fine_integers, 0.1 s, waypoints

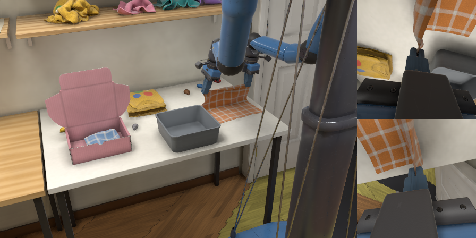R 554 -126 891, 12 1 -99, 99 1 12, 2. L 549 106 900, 11 26 -96, -99 -1 -11, 2. Base. Camera -831 763 1584, 82 -31 -48, -37 -93 -3
55417,-12576,89062,21554,21721,1329,248,54885,10634,89962,-20513,20074,1548,207,0,0,0

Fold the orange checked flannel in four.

53942,-12760,87842,21205,21536,1826,0,53044,10570,88720,-20437,19833,789,527,5,-20,1
